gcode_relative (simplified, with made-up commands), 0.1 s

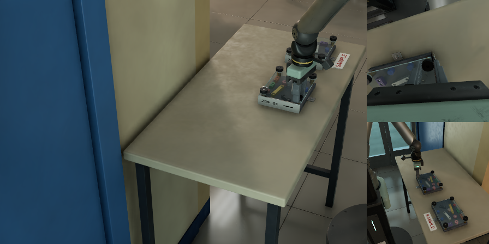R 122 -343 854, 0 0 -100, 98 -19 0, 24. Camera 1689 48 1849, -73 -38 -57, -44 90 -3

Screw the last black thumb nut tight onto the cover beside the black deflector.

G91 G1 X0.0 Y0.0 Z0.0 A0.0 B0.0 C-0.2 S0.1
